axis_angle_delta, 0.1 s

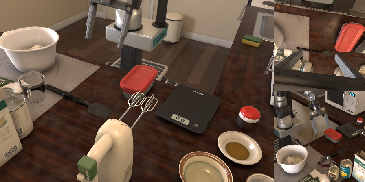R 435 116 184, 43 -1 -90, 1 100 -1, 124. Camera 1101 555 557, -73 -32 -60, -44 90 5

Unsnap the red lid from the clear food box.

position: -2.9 5.0 -2.8; rotation: 0.06 -1.00 0.06 8.6
